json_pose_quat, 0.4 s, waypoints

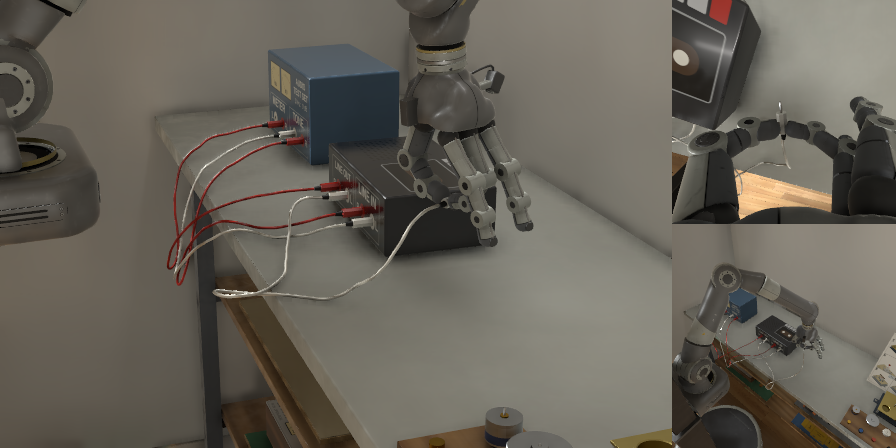R 569 -253 101, 9 0 -100, 31 -95 3, 5, tips 0 -17 157, 30 95 176, 0 12 159, -30 94 176. Base. Camera -21 -1443 571, 32 88 -35, 94 -35 -1
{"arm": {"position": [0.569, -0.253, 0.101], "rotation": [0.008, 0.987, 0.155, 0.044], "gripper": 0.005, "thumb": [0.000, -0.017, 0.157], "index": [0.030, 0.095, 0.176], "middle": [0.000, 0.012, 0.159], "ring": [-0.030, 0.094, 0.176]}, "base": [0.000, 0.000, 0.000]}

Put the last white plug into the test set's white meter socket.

{"arm": {"position": [0.473, -0.199, 0.102], "rotation": [0.029, 0.994, 0.099, 0.045], "gripper": 0.000, "thumb": [0.000, -0.008, 0.152], "index": [0.030, 0.095, 0.177], "middle": [0.000, -0.002, 0.151]}}
